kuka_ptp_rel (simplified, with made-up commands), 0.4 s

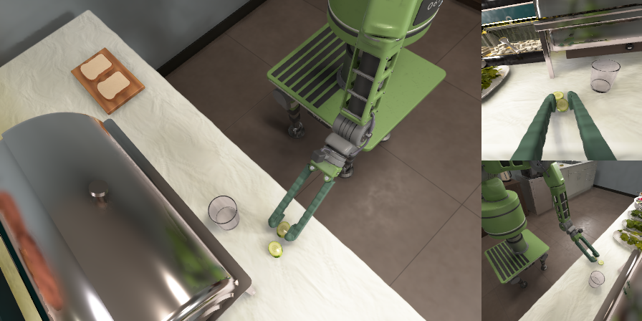R joints 64 76 91 -155 47 -6, 331 -749 46, 8 -84 -53, -100 -9 0, 33. Torso joints 96. Camera 507 -902 927, -41 21 -89, 66 74 -14

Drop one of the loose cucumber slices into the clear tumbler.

PTP_REL {A1 -0.04, A2 -2.25, A3 1.77, A4 0.25, A5 -0.43, A6 -0.30}
GRIP(32.7)
